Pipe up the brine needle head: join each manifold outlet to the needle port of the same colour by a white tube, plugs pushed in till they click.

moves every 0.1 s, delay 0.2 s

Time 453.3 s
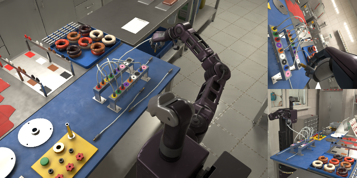C546 R529687506493593537403486518010t513527604i521550605m506550605r491535547l482535543e590673437

hold
hold
Rt504524490r500501500
hold
hold
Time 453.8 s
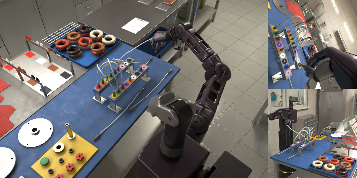C546 R531687506493593537403486518010t513527604i521550605m506550605r491535547l482535543e591673437

R498499498502499500500
R494499497505498500500
R489500495511497500500
R484500494516495500500
R478500493521493501500
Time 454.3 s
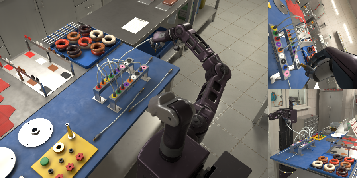C546 R529687506493591540402485516010t513527604i521550605m506550605r491536547l482535543e591673437

R474500492525491502500
R471501491528491504500
R470501490530491505500
R469502491530491507500
R469502491529491508500
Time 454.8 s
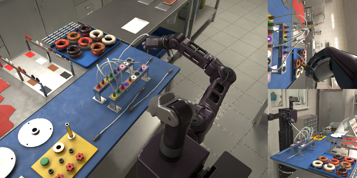C546 R518687504483569570402479497010t514527604i521550605m506550605r491536547l482535543e596675434

R473501493524493509500
R477501493520493508500
R480501493516493507500
R482503492514490504500
R483504491511487503500
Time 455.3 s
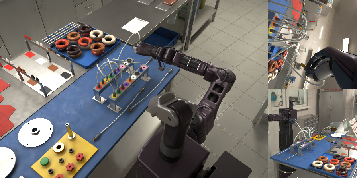C546 R505686502467533588407472475010t514527604i521550605m506550605r491536547l482535543e597678433

R488501493507488501500
R494501495503490498500
R499500496500493496500
R501501496499494496500
R501502496498494496500
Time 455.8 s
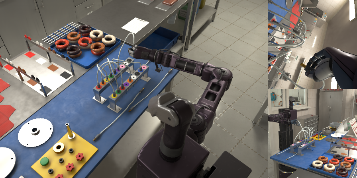C546 R499687499451521584414475456010t514527604i521550605m506550605r491536547l482535543e594678434

R500502497499493496500
R499502497499493496500
R500503494497488492500
R502504491494481485500
R505508489493477479500
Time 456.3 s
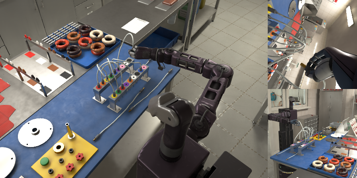C546 R499688497443526578418479447010t514527604i521550605m506550605r491536547l482535543e594673435

R505512489495477478500
R503518489499479484500
R500524489503482491500e487504507
R499533489506486500500
R498540489508489507500
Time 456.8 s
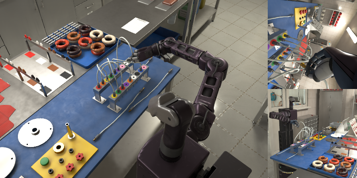C546 R500695492431549553438496422010t514527604i521550605m506550605r491536547l482535543e588667438

R497544490509492512500
R496544492509494513500
R495542494507495512500
R494537496506496510500
R494531498504497506500
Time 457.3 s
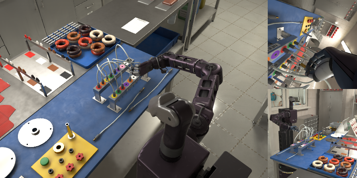C546 R499714488418532547451500413010t514527604i521550605m506550605r491536547l482535543e586676439

R495523499
R497515500
R498509500
R499504499
hold
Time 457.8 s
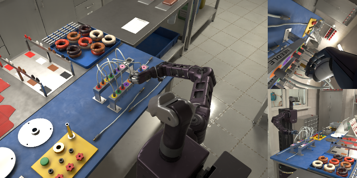C546 R497726487414524545454500411010t514527604i521550605m506550605r491536547l482535543e580683441

hold
R496503501
R492506503501500500500
R487511505
R485513506501500499500
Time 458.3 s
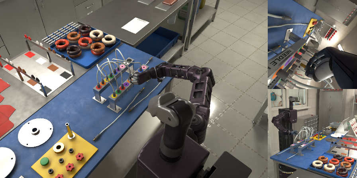C546 R496727488414524545454500411010t514527604i521550605m506550605r491536547l482535543e579684442

R488515504
R493514502
R498512500
R499509499501501500500
R500507499
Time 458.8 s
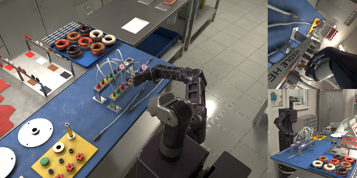C546 R491734490414524545454501411010t514527604i521550605m506550605r491536547l482535543e571688444

R500504499
R500502499
hold
hold
hold
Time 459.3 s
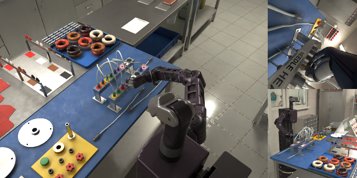C546 R491737490414524546453502412010t514527604i521550605m506550605r491536547l482535543e570690444

R500502499t504533483i496483493m499485492
R500505499t504534481i496482492m499484491
R499507500t504535481
R499508500
R498508500
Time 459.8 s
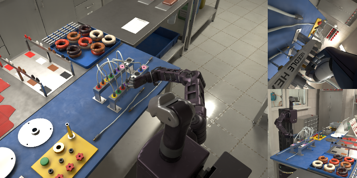C546 R491738490414524546453502412009t512528604i517550605m503550604r491536547l482535543e570690444

R498509499
hold
R498508500
hold
hold
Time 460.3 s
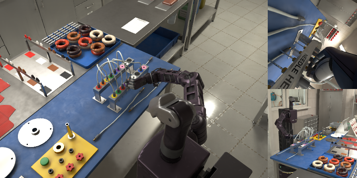C546 R491740490414523546453502412009t510528604i515550605m500549604r491536547l482535543e568692444

R498503500t505527487i501484493m504488494
R498502500t502510497i501495498m502496498
R498501499t500499500i500501500m499501500
R498500499t500497500i500503500m498503500e497496502
Rt500496500i499504500m498503500e498497501
R498498499500499500500
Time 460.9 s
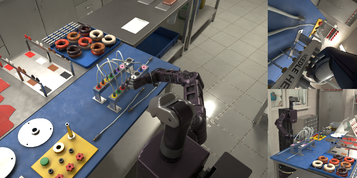C546 R491740490414524546453502412012t510527604i516551605m500551605r491536547l482535543e568692444

Rt501497500i501502500m501501500r500500501l500500501
Rt502499500i503500500m503501500r500500503l500499503
R500496499i503500500m504501500r500500504
R499492499t502501500i503500500m504502500r500499504l501498504
R498485499499500501500
